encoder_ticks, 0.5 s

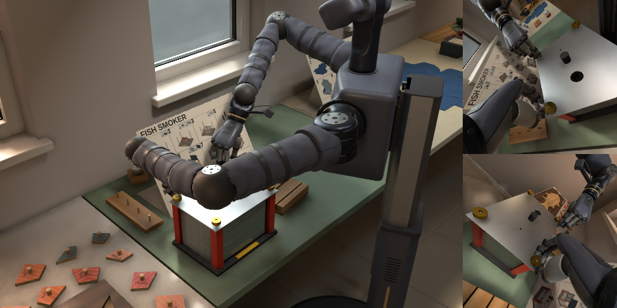R joints 105 24 -119 117 75 -28 29, 415 41 183, -1 1 -100, 28 96 1, 13, tips 11 36 123, 25 67 126, 6 59 124, -10 43 56, -22 41 51. L joints 85 55 -94 87 124 -70 -80, 516 235 183, 2 -1 -100, 22 97 0, 4, tips 16 -43 121, 19 -67 126, 6 -56 123, -10 -43 56, -22 -42 51. Torso joints 763. Base. Camera -76 1307 1062, 31 -79 -53, -94 -35 -1
3247,2316,695,3377,2899,1725,2374,13,11,36,123,25,67,126,6,59,124,-10,43,56,-22,41,51,3017,2676,980,3042,3460,1246,1136,4,16,-43,121,19,-67,126,6,-56,123,-10,-43,56,-22,-42,51,763,0,0,2048

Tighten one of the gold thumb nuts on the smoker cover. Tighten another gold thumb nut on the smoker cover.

3248,2314,696,3386,2878,1714,2395,0,16,46,121,23,56,123,6,57,123,-10,43,56,-22,42,51,3017,2687,976,3054,3462,1225,1135,0,16,-45,121,23,-52,123,6,-55,123,-10,-44,56,-21,-41,51,763,0,0,2049
